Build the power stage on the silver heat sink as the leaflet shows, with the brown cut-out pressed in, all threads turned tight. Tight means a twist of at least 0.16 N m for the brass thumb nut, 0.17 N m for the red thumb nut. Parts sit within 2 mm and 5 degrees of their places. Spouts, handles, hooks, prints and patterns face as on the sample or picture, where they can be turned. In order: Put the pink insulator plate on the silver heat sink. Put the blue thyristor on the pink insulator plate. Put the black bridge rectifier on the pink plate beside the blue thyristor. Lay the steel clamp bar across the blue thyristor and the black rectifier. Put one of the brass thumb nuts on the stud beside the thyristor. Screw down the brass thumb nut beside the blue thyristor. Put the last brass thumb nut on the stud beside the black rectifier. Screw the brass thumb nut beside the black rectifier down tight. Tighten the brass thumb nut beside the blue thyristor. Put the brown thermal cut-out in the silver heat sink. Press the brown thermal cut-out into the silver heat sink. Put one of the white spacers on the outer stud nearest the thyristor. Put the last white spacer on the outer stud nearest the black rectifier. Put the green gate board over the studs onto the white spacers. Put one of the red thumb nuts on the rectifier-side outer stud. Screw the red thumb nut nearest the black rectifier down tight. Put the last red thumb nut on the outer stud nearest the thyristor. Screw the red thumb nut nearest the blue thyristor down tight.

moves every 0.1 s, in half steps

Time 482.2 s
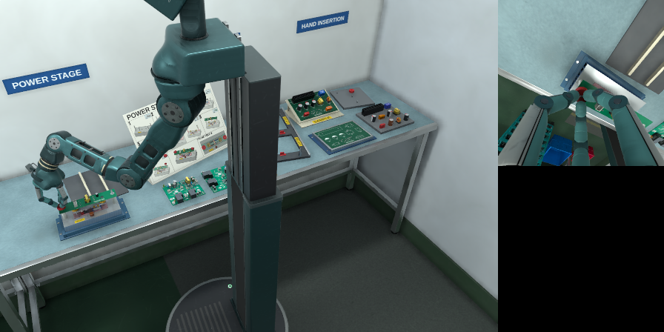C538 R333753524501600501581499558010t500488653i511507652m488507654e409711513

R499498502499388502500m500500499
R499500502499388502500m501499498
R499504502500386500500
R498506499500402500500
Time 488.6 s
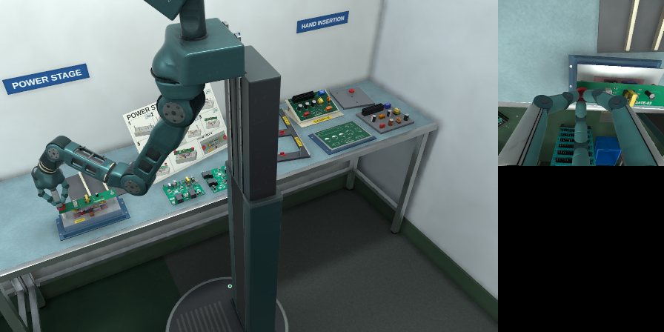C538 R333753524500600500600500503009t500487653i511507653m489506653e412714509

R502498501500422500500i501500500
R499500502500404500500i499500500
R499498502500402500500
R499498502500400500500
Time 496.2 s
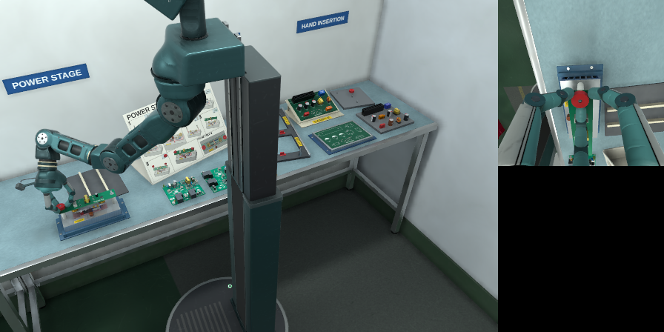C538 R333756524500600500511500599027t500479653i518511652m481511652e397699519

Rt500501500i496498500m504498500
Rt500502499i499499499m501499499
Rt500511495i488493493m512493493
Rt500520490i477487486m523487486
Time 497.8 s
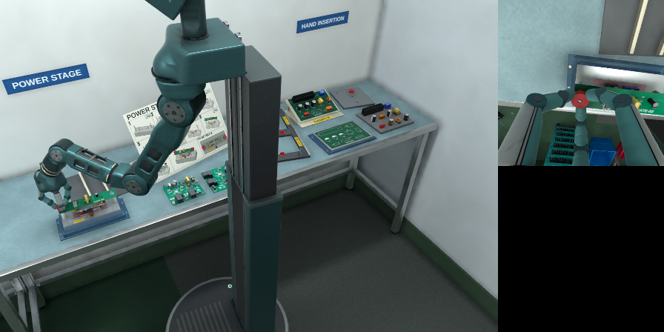C538 R334757525500600500600500501020t500481652i515509651m484509651e413714509

hold
R496498499
hold
Rt500519491i479487487m521487487
Rt500507497i493495496m508495496
Rt500499500i501500500m499500500
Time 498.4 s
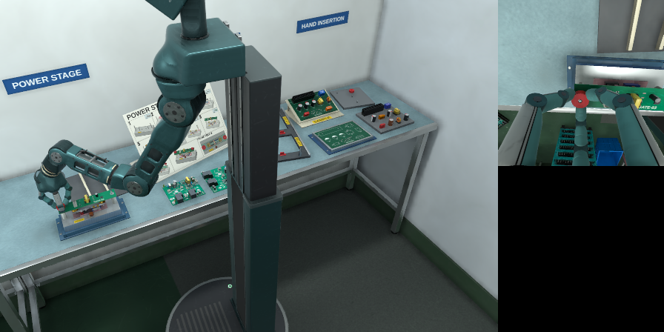C538 R334757525499600500600501499022t500480652i516509652m483510652e414714508

Rt500499500
Rt500498500i501500500m499501500
Rt500498499i501501499m499500499
Rt500495500i504502500m497502500
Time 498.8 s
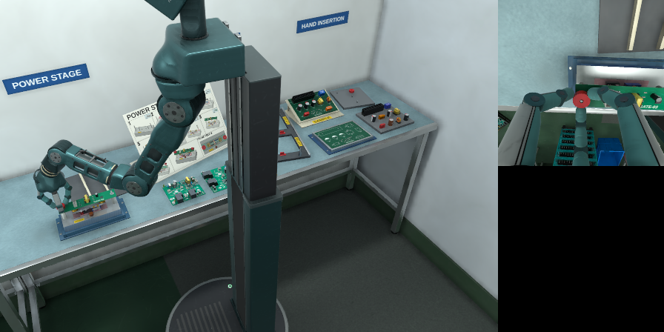C538 R333756524499600500600501498028t500478652i519511652m480511652e413714508

Ri505503500m496502500
hold
Ri502501500m499501500
hold
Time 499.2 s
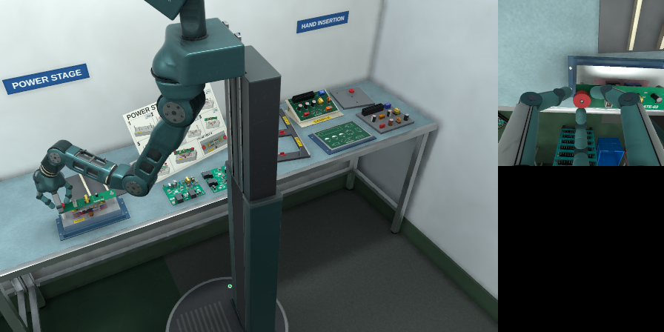C538 R333756524500600500600501498036t500474652i523513652m477513652e413714508

R500496500500494500500
R500488500500486500500
R500480500500474500500
R502472501500468500500
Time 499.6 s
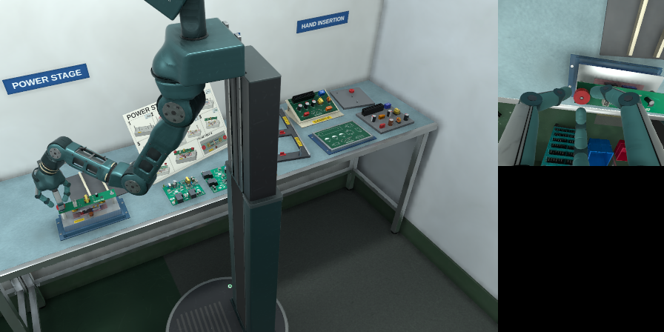C538 R333753524499600501599501512036t500474652i523513652m477513652e413714509

R502462501500484500500
R500456500498508499500
R498466499498516499500
R498482499500516500500
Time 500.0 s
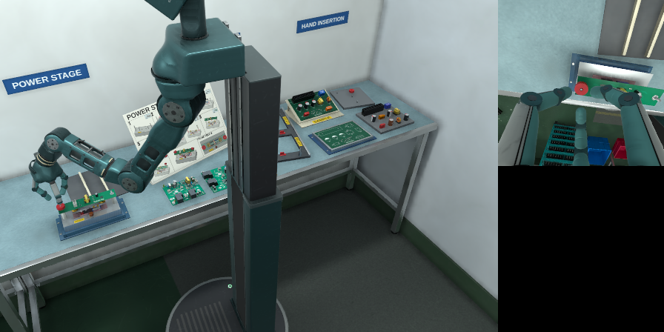C538 R333746525500600500600500510036t500474652i523513652m477513652e410712510

hold
hold
hold
B499500500
B495500500
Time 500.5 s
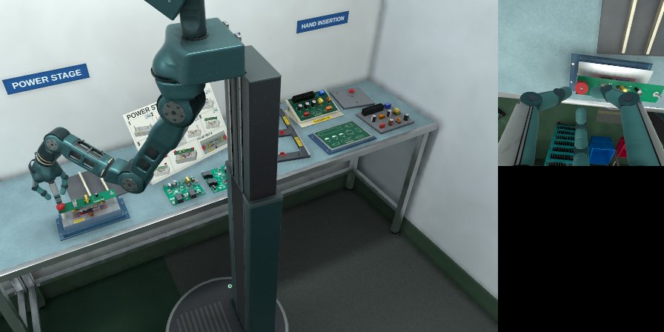C538 R333746525500600500600500506036t500474652i523513652m477513652e410712510

B490500501
B485500502
B480500502
B475500503
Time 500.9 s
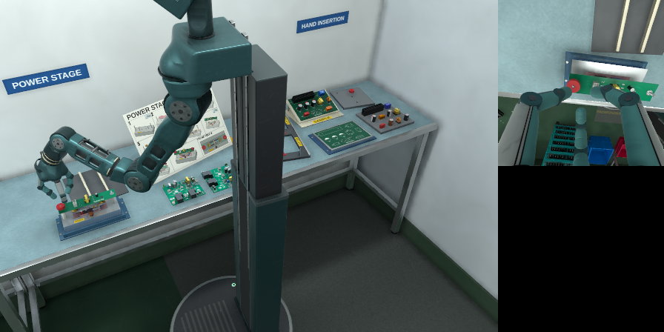C538 R338746526500600500600500506036t500474652i523513652m477513652e416712512

B470500503
B465500504
B461500504
B457500505
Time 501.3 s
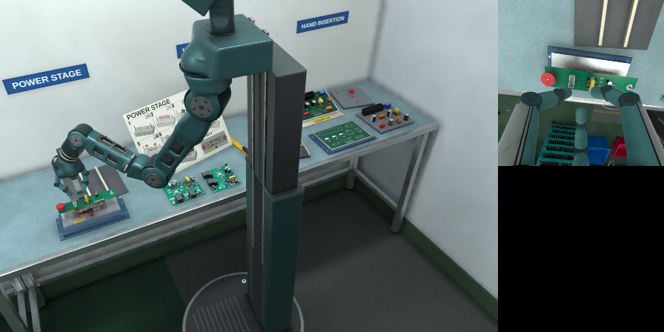C538 R350746529500600500600500507036t500474652i523513652m477513652e429712516

B452500505
B448500505
B445500505
B442500506
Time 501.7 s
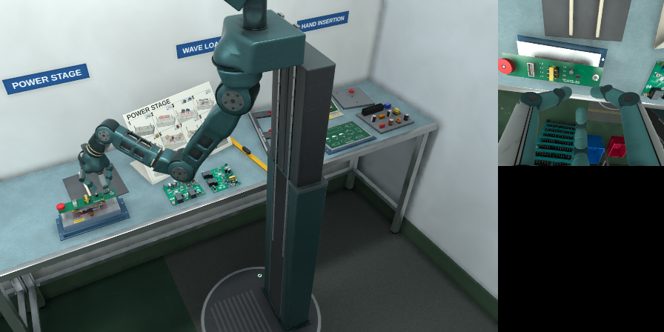C538 R372746536500600500600500509036t500474652i523513652m477513652e450712524

B438499506
B435499506
B433500505
B431500505
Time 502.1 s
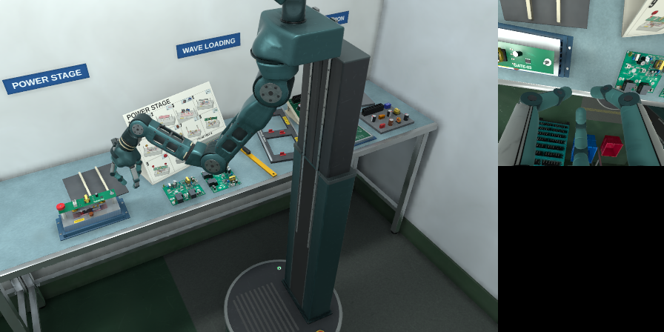C538 R397746545500600500599500510036t500474652i523513652m477513652e475712533

B429499507
B427499508
B426499506
B425500505
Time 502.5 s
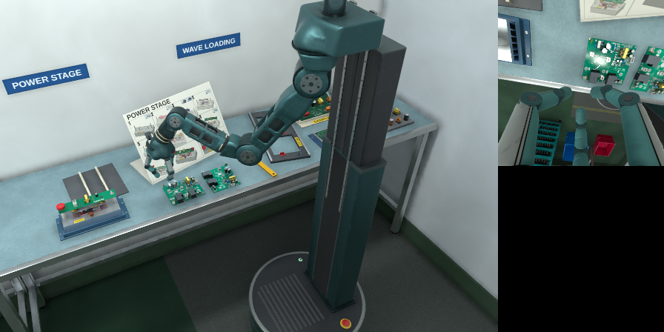C538 R426746554500600500599500513036t500474652i523513652m477513652e504712545

B424500506
B425499507
B425499508
B426500506
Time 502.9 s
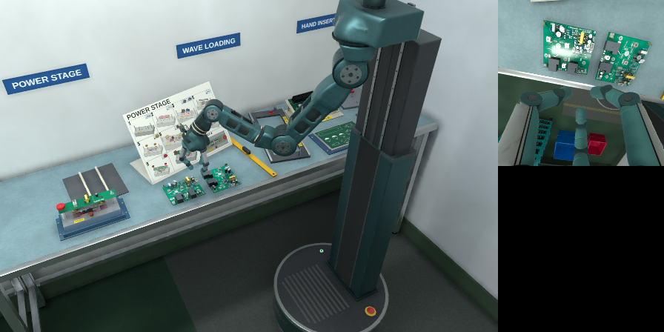C538 R455745565499600500599500515036t500474652i523513652m477513652e533712557

B426500506
B428499507
B429499507
B432500505
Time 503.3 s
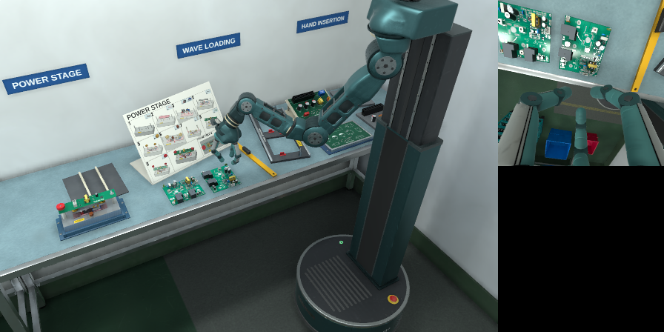C538 R480745575499600500599500517036t500474652i523513652m477513652e562712570

B434500505
B437500507
B439499507
B442499506
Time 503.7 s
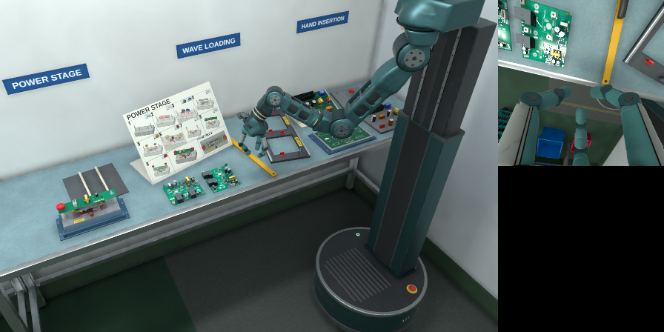C538 R508746587499600500598500518036t500474652i523513652m477513652e586712582

B446500504
B450500502
B454500504
B458500505
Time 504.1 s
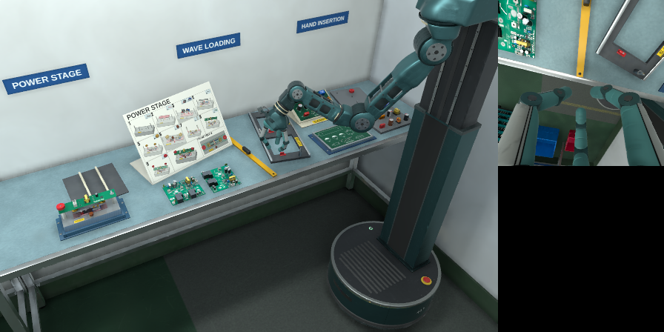C538 R527745596499600500598501520036t500474652i523513652m477513652e606712591

B463500504
B468500503
B472500503
B477500502
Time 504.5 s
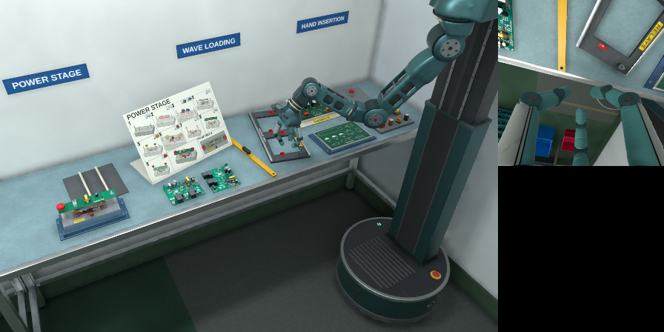C538 R540745601499600500598501521036t500474652i523513652m477513652e619712598

B482500502
B487500501
B492500501
B497500500
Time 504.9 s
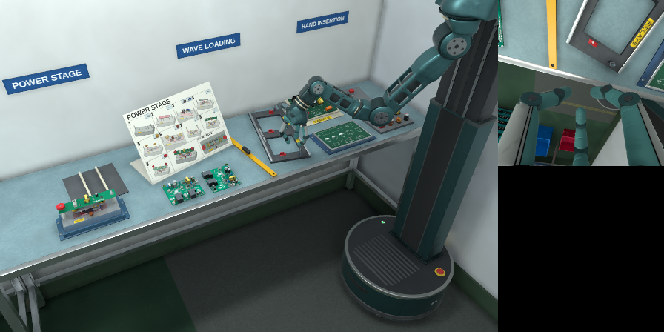C538 R545745604499600500598501521036t500474652i523513652m477513652e624712600

B501500495
B503500487
B504500478
B505500470
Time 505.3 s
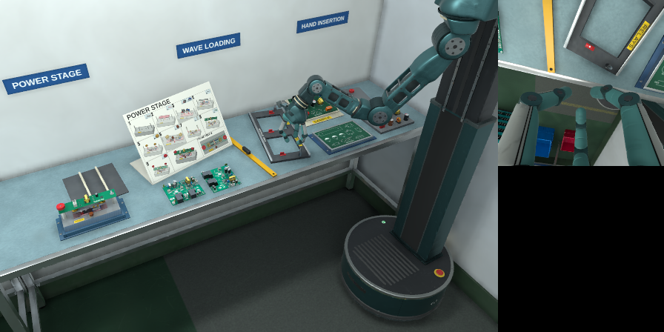C538 R545746606500600500598500519036t500474652i523513652m477513652e623712602

B507500462
R500500503 B509499454
B511499447
B512499442
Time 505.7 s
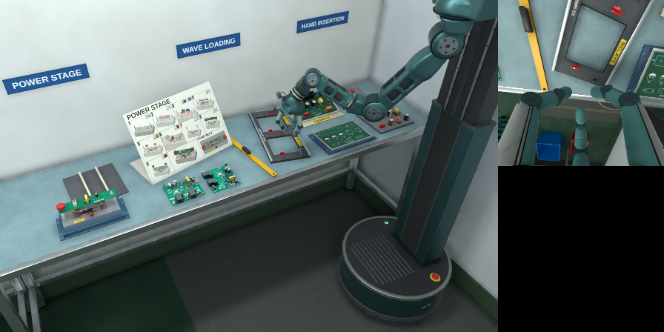C538 R543745625500600500600500504036t500474652i523513652m477513652e620712609

R500500500 B512499437
R502500501 B513499431
R503500503500502500500 B514499426
B515499422
